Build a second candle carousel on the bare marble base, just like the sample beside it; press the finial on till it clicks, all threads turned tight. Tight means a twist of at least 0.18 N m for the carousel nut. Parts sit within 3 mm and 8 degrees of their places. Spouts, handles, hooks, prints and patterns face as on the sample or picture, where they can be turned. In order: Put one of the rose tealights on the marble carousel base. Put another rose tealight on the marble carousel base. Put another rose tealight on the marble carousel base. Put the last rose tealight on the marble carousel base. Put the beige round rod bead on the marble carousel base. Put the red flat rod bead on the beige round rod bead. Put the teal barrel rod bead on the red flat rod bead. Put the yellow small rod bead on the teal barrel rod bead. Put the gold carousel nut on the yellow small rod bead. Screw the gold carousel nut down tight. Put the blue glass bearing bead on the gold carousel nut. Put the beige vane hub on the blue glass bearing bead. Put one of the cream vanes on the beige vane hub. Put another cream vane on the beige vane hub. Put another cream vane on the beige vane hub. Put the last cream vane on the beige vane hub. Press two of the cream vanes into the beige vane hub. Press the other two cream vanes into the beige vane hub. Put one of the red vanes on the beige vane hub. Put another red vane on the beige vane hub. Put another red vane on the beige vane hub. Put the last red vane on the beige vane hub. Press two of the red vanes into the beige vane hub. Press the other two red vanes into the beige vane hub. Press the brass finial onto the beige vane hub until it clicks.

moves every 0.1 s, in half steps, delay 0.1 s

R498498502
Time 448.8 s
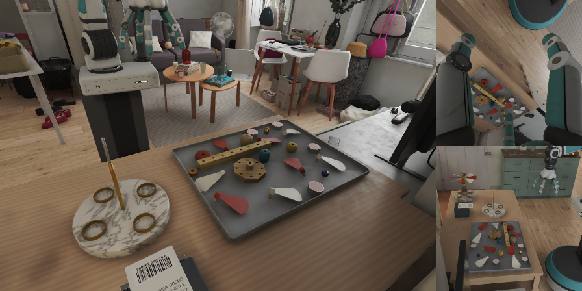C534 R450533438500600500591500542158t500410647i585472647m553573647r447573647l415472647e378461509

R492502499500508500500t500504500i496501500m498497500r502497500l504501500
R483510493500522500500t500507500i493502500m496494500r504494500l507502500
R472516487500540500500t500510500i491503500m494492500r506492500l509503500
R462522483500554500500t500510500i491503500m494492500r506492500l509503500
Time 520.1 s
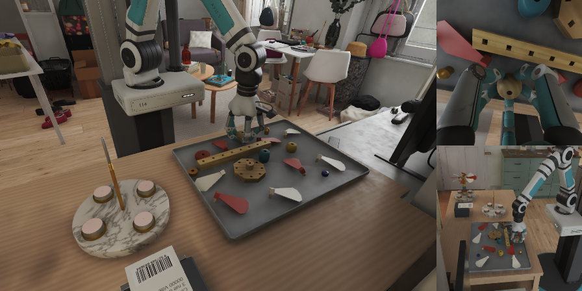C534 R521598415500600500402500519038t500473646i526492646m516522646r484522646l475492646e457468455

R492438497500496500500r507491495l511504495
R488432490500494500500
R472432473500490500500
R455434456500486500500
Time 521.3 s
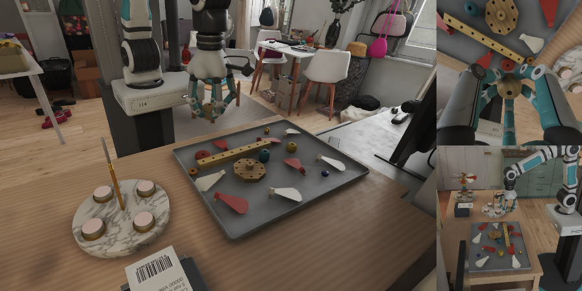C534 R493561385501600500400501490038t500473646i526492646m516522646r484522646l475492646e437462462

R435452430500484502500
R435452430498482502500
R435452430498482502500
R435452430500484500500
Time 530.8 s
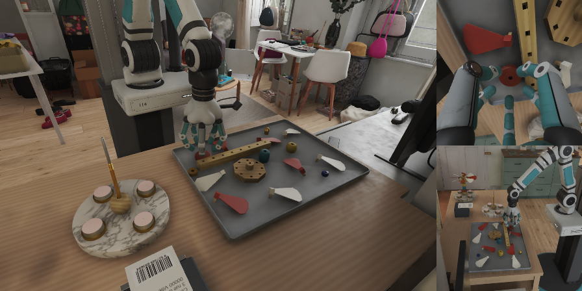C534 R490594392500600499440500420051t500467646i531490646m520527647r480527646l468490647e443464454

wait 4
R496498499
hold
hold
hold
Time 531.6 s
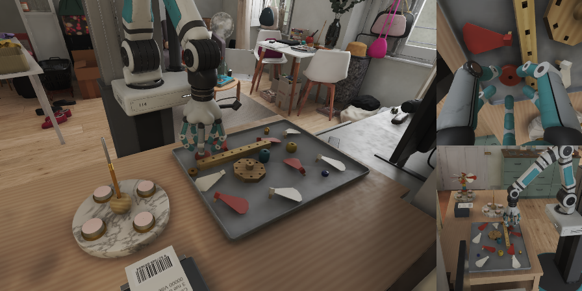C534 R490594392500600500439500420051t500467646i531490646m520527647r480527646l468490647e443464454

R498502500t500503500i497501500m498497500r502497500l503501500
R498504500t500506500i494502500m496494500r504495500l507502500
R498504502t500509500i491503500m494492500r506492500l510503500
R498504502t500510500i490503500m494491500r506491500l510503500
R498506502t500503499i495501498m497495498r503496498l505501498
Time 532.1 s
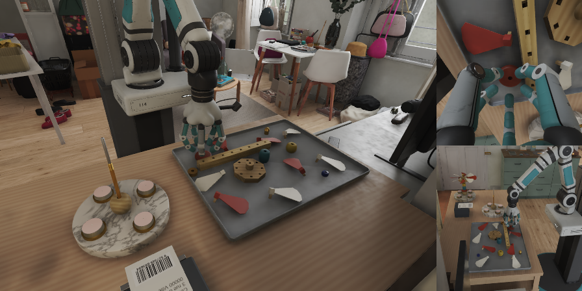C534 R490595392500600500439500420040t500473646i526492647m516523647r484523647l474492647e443464453

R498508500t500500501i499500500m499499500r500499500l501500500
R498514500t500502500i498501500m499498500r501498500l502501500
R498520502t500501500i498501500m498498500r501498500l502501500
R491514503t500505498i492503497m495493497r505494497l508503497
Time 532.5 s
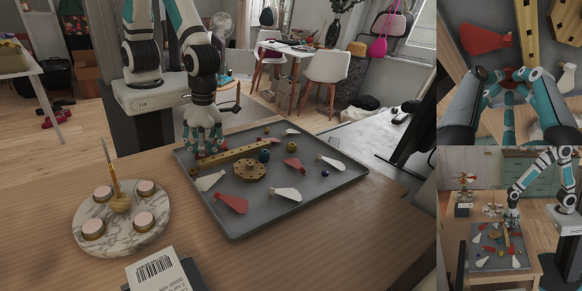C534 R490597392500600500439500420030t500477647i522493646m513518647r486518646l479493646e444465452

R483504505502498500500t500502500i499500500m499500500r501499500l501500500
R474502508t500502499i498501499m498498499r501498499l503501499
R470502511500500500500t500504498i495502497m496496497r503496497l506502497
R472502509t500507496i491503495m494492495r506492495l510503494
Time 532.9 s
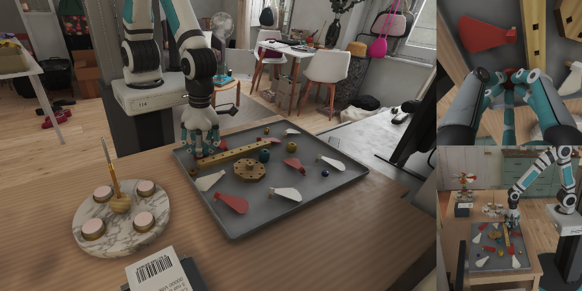C534 R487599393500600500440500420021t500480646i517495645m510514645r489515645l483494645e444465452

R479500507l508503495
R487498504t500503499i496501498m498496498r503496498l504502498
hold
Rt500493504i509498505m506508505r495507505l490497505
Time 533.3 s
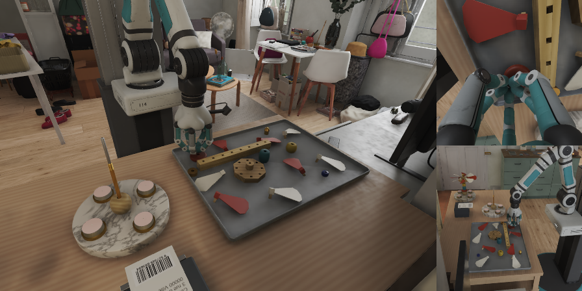C534 R483599395500600500440500420008t500486643i511496642m506508642r493509642l490496641e442464454

Rt500494504
Rt500494503i508498504m505507504r495507504
R498498500t500494501i509497503m506509503r496506501l493498502
R500496498t500492500i514495502m509512502r495507500l492498501
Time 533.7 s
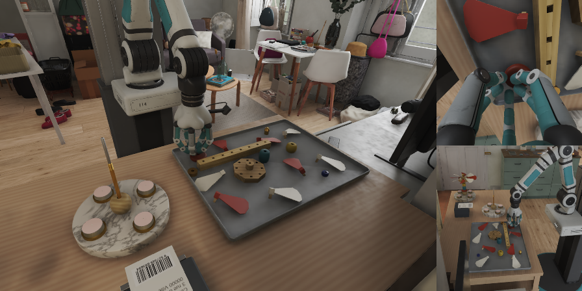C534 R483599395500600500440500420021t500480647i516495645m510513645r489516646l482494646e442464454

R501492496t500490500i518494502m511516502r494509500l490497501
R501492496t500489500i518494500m511516500r493509500l489497500
R501492496i508498500m505507500r495507500
Ri501500500m501501500l495498500
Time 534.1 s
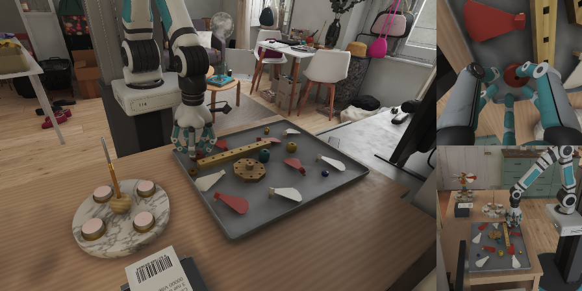C534 R483598394500600500440500420049t500469647i533489647m520528647r482524646l472491647e441464454

Rm499498500
Rm499498500
Rt500501500l501500500
R505490495t500504500i496501500m498497500r502497500l504502500
R516478487t500508500i493502500m496494500r504494500l508503500
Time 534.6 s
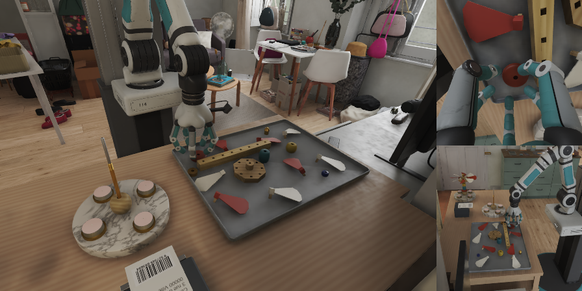C534 R484597394500600500440500420055t500465647i534489647m521529647r479528646l467489647e441464454

R516480489t500510500i490503500m494492500r506492500l510503500
Rt500508500i489503500m493491500r507491500l505502500
R498498500t500505500i494502500m497496500r503496500l505502500
Rt500504500i495502500m497495500r503496500l504501500
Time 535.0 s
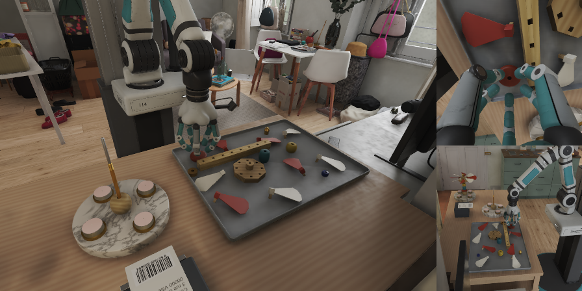C534 R487594392500600500440500420036t500475647i525492647m516522647r485521647l476492647e442464454

Rt500503499i496502498m497496498r502497499l505501498
R498506500t500502500i497501500m499498500r501499500l502501500
R498516500i498501499m499499499r501499499l502501499
R496520501t500504499i494502498m497495498r503496498l506502498
